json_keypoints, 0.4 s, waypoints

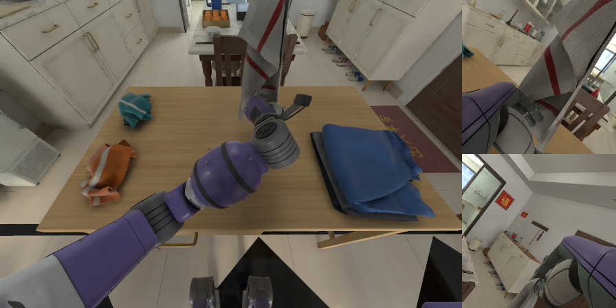R 621 -96 1264, 48 -39 -78, 60 -50 62, 0, tips 14 51 120, 21 59 126, 4 50 122, -12 50 122. L 572 -124 919, 68 -60 -42, -66 -75 0, 49, tips 15 -16 124, 21 -79 125, 4 -80 126, -12 -81 122. Base. Head 0 54. Camera 182 0 1215, 58 0 -81, 0 -100 0
{"right": {"points": [563.3, -48.8, 1358.2, 614.8, -91.1, 1257.9, 626.8, -101.2, 1270.3], "thumb": [14.4, 51.2, 119.7], "index": [21.3, 59.0, 126.2], "middle": [4.0, 50.0, 122.4], "ring": [-12.0, 50.2, 122.0]}, "left": {"points": [490.5, -51.5, 969.4, 549.0, -149.4, 918.5, 594.8, -97.9, 918.7], "thumb": [14.8, -15.9, 124.5], "index": [21.0, -79.2, 125.4], "middle": [4.3, -80.4, 125.7], "ring": [-12.2, -81.3, 121.5]}, "base": [0.0, 0.0, 0.000], "head": [0.000, 0.951]}

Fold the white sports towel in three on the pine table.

{"right": {"points": [563.0, -48.7, 1358.9, 614.5, -91.0, 1258.6, 626.5, -101.1, 1271.0], "thumb": [21.1, 79.5, 100.5], "index": [19.3, 32.0, 112.7], "middle": [4.7, 43.2, 118.6]}, "left": {"points": [493.9, -50.8, 969.2, 551.4, -149.8, 918.3, 599.1, -96.2, 918.5], "thumb": [15.3, -13.1, 124.0], "index": [21.0, -80.1, 125.6], "middle": [4.3, -80.5, 124.9], "ring": [-12.2, -81.6, 121.5]}, "base": [0.0, -0.1, 0.000]}
